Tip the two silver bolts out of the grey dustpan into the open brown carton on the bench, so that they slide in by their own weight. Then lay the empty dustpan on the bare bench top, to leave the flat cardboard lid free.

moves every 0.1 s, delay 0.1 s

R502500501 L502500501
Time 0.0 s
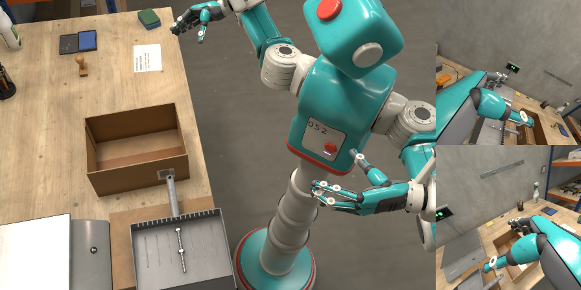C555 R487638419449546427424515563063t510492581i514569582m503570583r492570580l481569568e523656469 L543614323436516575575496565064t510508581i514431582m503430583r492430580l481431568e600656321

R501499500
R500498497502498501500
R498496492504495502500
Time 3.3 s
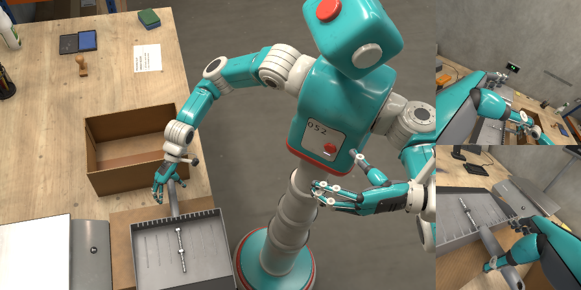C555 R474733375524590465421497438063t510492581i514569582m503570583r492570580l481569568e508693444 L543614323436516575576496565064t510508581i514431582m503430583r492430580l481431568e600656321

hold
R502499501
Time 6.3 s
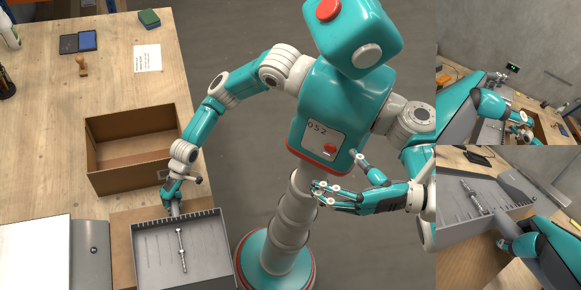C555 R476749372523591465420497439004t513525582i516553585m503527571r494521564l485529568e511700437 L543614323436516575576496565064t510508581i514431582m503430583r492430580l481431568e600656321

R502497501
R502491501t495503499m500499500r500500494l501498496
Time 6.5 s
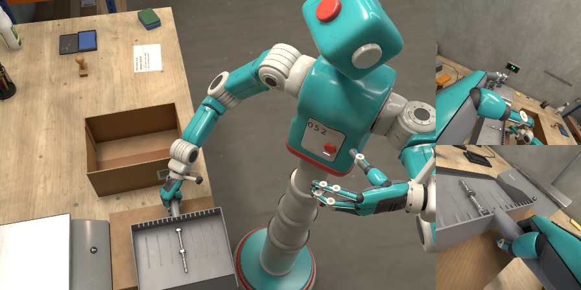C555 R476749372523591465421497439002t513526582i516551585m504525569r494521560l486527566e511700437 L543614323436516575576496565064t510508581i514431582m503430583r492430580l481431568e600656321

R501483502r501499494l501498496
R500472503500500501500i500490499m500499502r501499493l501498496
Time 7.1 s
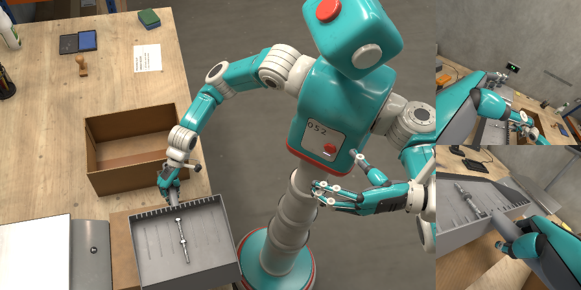C555 R475734375522591465420496440005t511522583i516548585m503526571r494521559l487524560e509695444 L543614323436516575576496565064t510508581i514431582m503430583r492430580l481431568e600656321

R491460535498504502500
R489468540498506501500
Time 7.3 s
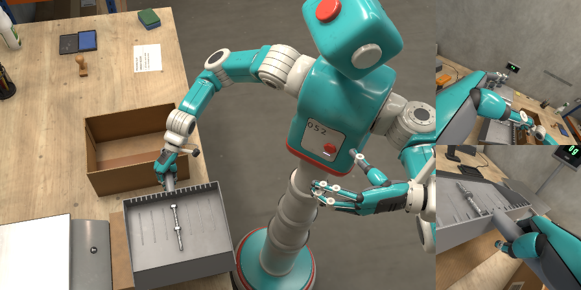C555 R472723383518592464419493442005t512522583i517550586m503525570r495520558l487524560e510686454 L543614323436516575576496565064t510508581i514431582m503430583r492430580l481431568e600656321

R488474545498507500500
R488480548499507500500e522498515
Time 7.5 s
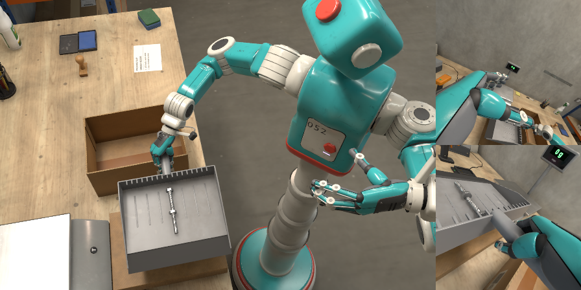C555 R470716392516591463416493446005t512522583i517550586m503525570r495520558l487524560e513683458 L543614323436516575576496565064t510508581i514431582m503430583r492430580l481431568e600656321

R488485550499507501500e524507509
R489490552499508500500e523512504
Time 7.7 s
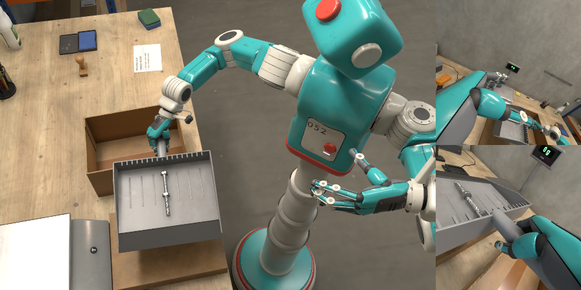C555 R467712402514591462414493450005t512522583i517550586m503525570r495520558l487524560e519684461 L543614323436516575576496565064t510508581i514431582m503430583r492430580l481431568e600656321

R490493554499508500500e519508503
R491495554499508500500e514503503
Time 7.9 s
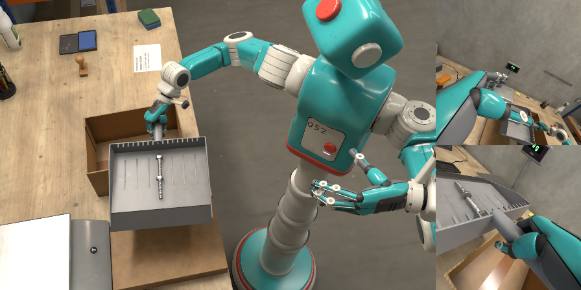C555 R464711413512591461411492455005t512522583i517550586m503525570r495520558l487524560e523686462 L543614323436516575576496565064t510508581i514431582m503430583r492430580l481431568e600656321

R493497554499509500500e511506500
R494499554499509500500
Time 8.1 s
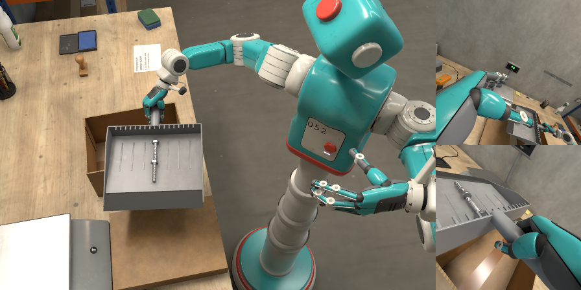C555 R462710424509592461409492460005t512522583i517550586m503525570r495520558l487524560e526686462 L543614323436516575576496565064t510508581i514431582m503430583r492430580l481431568e600656321

R496500554500508500500
R498500554501508499500
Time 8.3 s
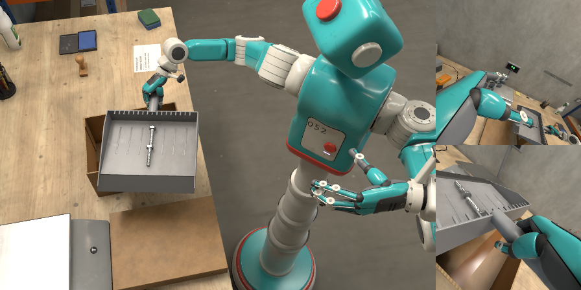C555 R461709432507592461407492465005t512522583i517550586m503525570r495520558l487524560e526686462 L543614323436516575576496565064t510508581i514431582m503430583r492430580l481431568e600656321

R499500554502508499500e498497501
R502500554504508499500e496498500
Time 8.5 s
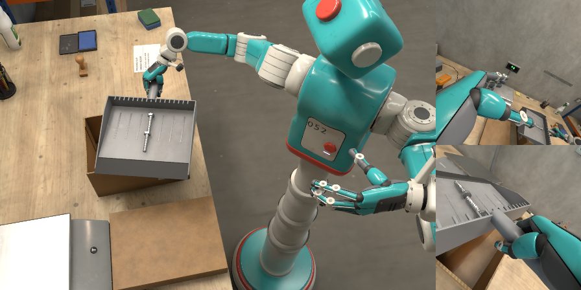C555 R460709444506592462405493470005t512522583i517550586m503525570r495520558l487524560e527685463 L543614323436516575576496565064t510508581i514431582m503430583r492430580l481431568e600656321

R504501554504508499500
R507500554505508499500
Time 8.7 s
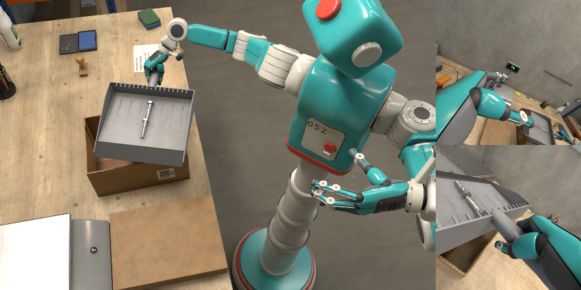C555 R459709455504594465403495475005t512522583i517550586m503525570r495520558l487524560e526685463 L543614323436516575576496565064t510508581i514431582m503430583r492430580l481431568e600656321

R511499552505507499500e492491503
R513498546504506499500e491493501
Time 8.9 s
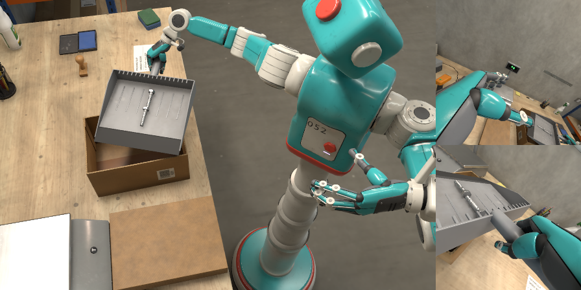C555 R460709467503595469402496480005t512522583i517550586m503525570r495520558l487524560e525682464 L543614323436516575576496565064t510508581i514431582m503430583r492430580l481431568e600656321

R513498538503505498500e491492500
R512498528
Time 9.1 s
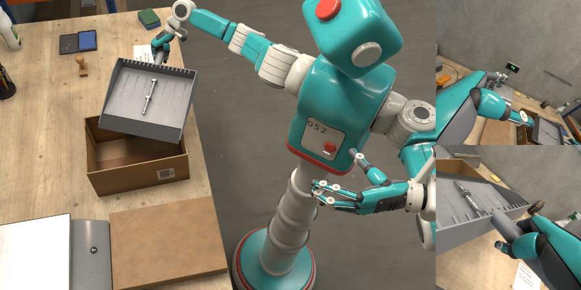C555 R463708479502596473401498485005t512522583i517550586m503525570r495520558l487524560e523680465 L543614323436516575576496565064t510508581i514431582m503430583r492430580l481431568e600656321

R511498519500502499500
R507499510500502500500
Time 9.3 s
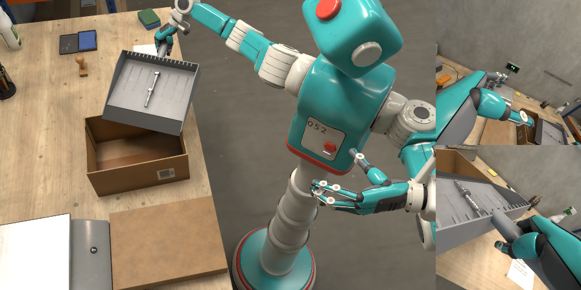C555 R464708483503597474401499486005t512522583i517550586m503525570r495520558l487524560e522678465 L543614323436516575575496565064t510508581i514431582m503430583r492430580l481431568e600656321

R504499504
hold
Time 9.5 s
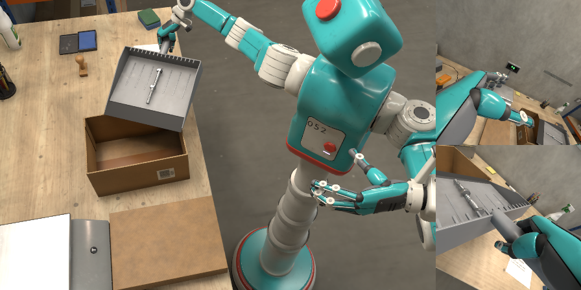C555 R466708486503597475401500488005t512522583i517550586m503525570r495520558l487524560e522677465 L543614323436516575576496565064t510508581i514431582m503430583r492430580l481431568e600656321

hold
R502499500498500500500
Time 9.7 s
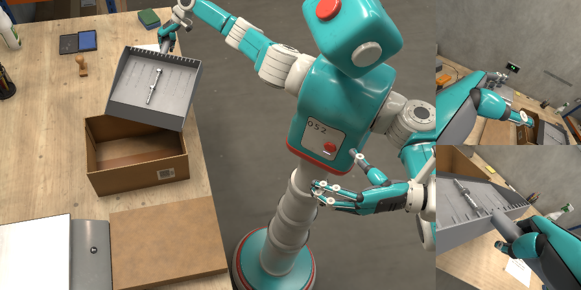C555 R466708486503597475401500488005t512522583i517550586m503525570r495520558l487524560e522677465 L543614323436516575575496565064t510508581i514431582m503430583r492430580l481431568e600656321

hold
R501494498500500500500
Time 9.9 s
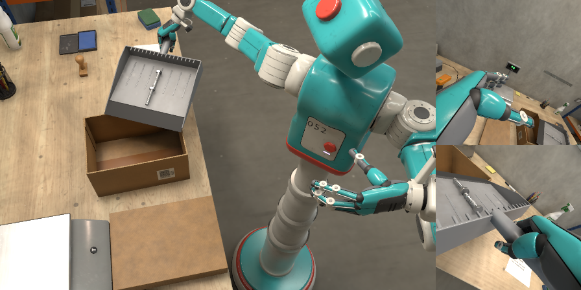C555 R466708486503597475401500488005t512522583i517550586m503525570r495520558l487524560e522677465 L543614323436516575575496565064t510508581i514431582m503430583r492430580l481431568e600656321

R500487494504500500500e505504499
R499479489508501499500e507506499
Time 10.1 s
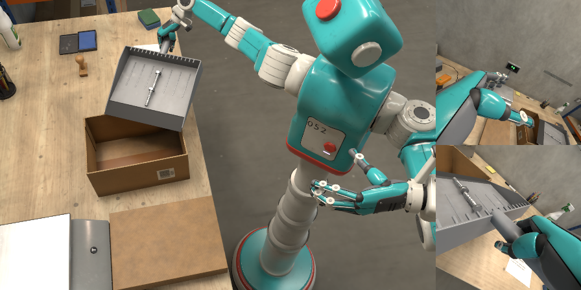C555 R465707486503597475401500488005t512522583i517550586m503525570r495520558l487524560e522677466 L543614323436516575576496565064t510508581i514431582m503430583r492430580l481431568e600656321

R498473485511502498500e503507497
R497471483512502498500e497505497
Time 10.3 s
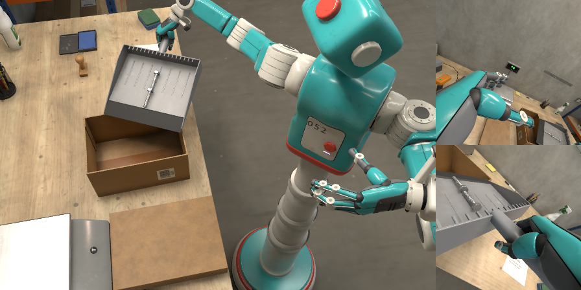C555 R465703484504598482401502489005t512522583i517550586m503525570r495520558l487524560e524679465 L543614323436516575576496565064t510508581i514431582m503430583r492430580l481431568e600656321

R496472483512501498500e494500498
R496474483512501497500e491496498
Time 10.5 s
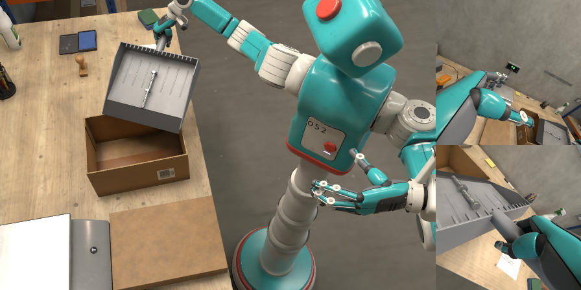C555 R464696479506600494401506491005t512522583i517550586m503525570r495520558l487524560e523680465 L543614323436516575575496565064t510508581i514431582m503430583r492430580l481431568e600656321

R496475482512500496500e487495497
R495476481512500496500e486491498
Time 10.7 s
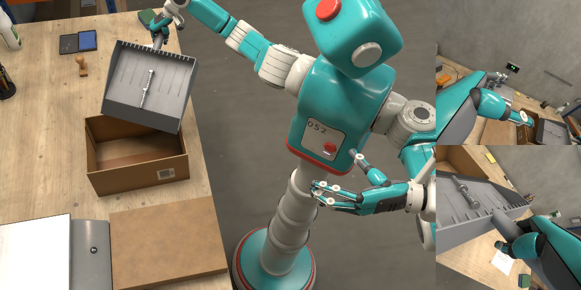C555 R463692477508600501401508492005t512522583i517550586m503525570r495520558l487524560e522679465 L543614323436516575575496565064t510508581i514431582m503430583r492430580l481431568e600656321

R495476480512500496500e486487499
R495477479512500496500e485485498
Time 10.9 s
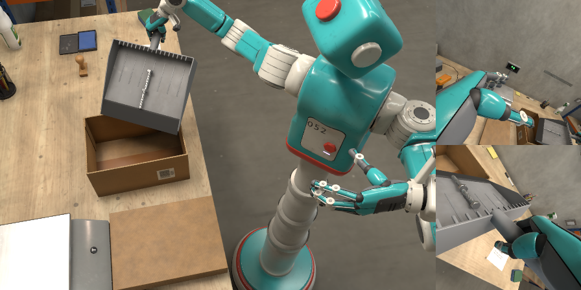C555 R461686472512598514401513493005t512522583i517550586m503525570r495520558l487524560e518676464 L543614323436516575575496565064t510508581i514431582m503430583r492430580l481431568e600656321

R495479479512500496500e483486496
R495481479511500496500e480489492
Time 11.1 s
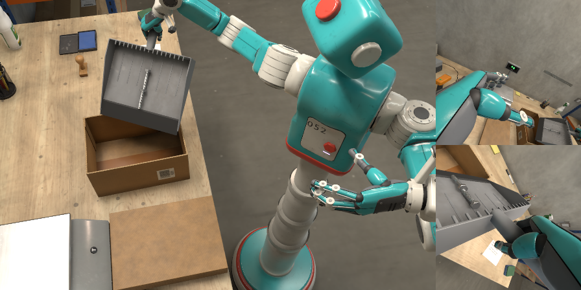C555 R460682468515596523402517495005t512522583i517550586m503525570r495520558l487524560e514673464 L543614323436516575576496565064t510508581i514431582m503430583r492430580l481431568e600656321

R495484481510500497500e481491491
R497488487507500498500
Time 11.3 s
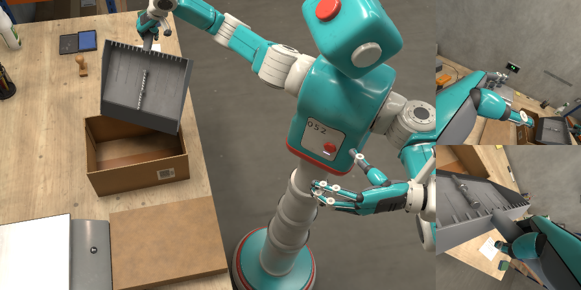C555 R458678463518593531402520496005t512522583i517550586m503525570r495520558l487524560e510671462 L543614323436516575575496565064t510508581i514431582m503430583r492430580l481431568e600656321

R500494494
hold
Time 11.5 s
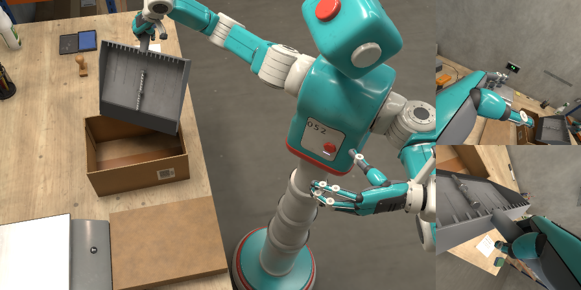C555 R458676461520591536402522497005t512522583i517550586m503525570r495520558l487524560e509670461 L543614323436516575575496565064t510508581i514431582m503430583r492430580l481431568e600656321

hold
hold
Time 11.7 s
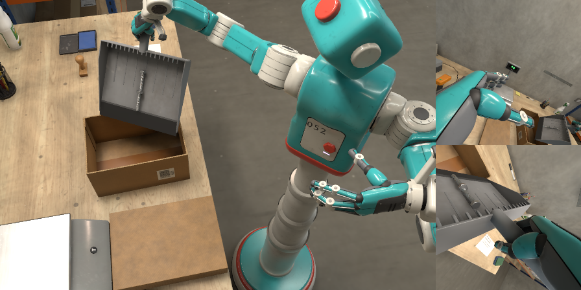C555 R458676461520591536403522498005t512522583i517550586m503525570r495520558l487524559e509670461 L543614323436516575576496565064t510508581i514431582m503430583r492430580l481431568e600656321

R509498498
R512498497
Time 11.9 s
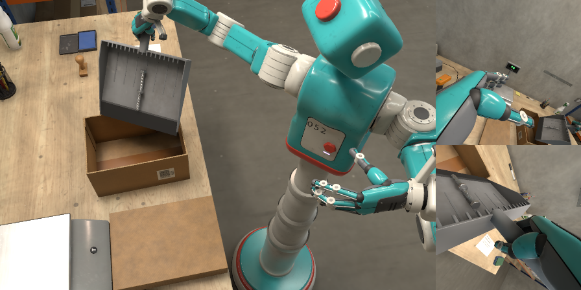C555 R458676461520591536403522497005t512522583i517550586m503525570r495520558l487524559e509670461 L543614323436516575575496565064t510508581i514431582m503430583r492430580l481431568e600656321

R498498502
R484499506
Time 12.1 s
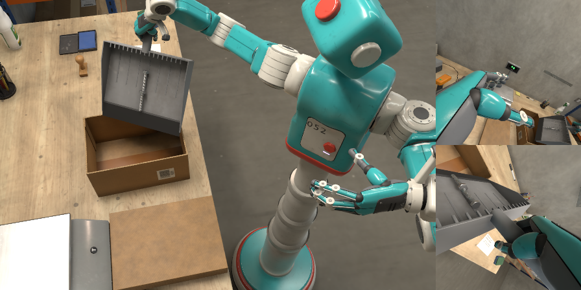C555 R460676461520591536403522497005t512522583i517549586m503525570r495520558l487524559e510670461 L543614323436516575576496565064t510508581i514431582m503430583r492430580l481431568e600656321

R497499501e494502495
R516499495e503510499
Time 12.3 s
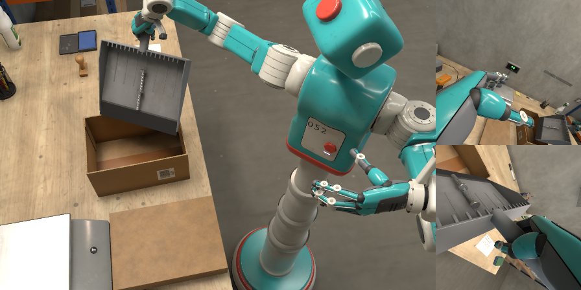C555 R456676462520591536403522498005t512522583i517550586m503525570r495520558l487524559e508670460 L543614323436516575575496565064t510508581i514431582m503430583r492430580l481431568e600656321

R506498499t498507498m500501500
R488498506t497506499
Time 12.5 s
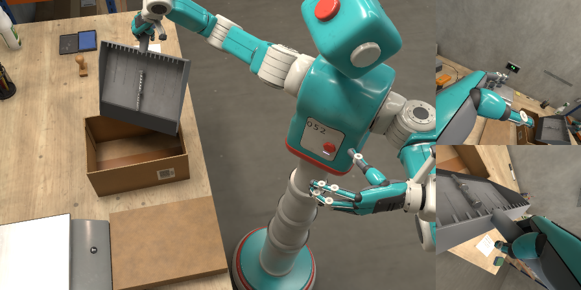C555 R459676460520591536403522497005t512522583i517549586m503525569r495520558l487524559e509672460 L542614323436516575576496565064t510508581i514431582m503430583r492430580l481431568e600656321

R491498504t497506499
R505499498t497505499m500499499
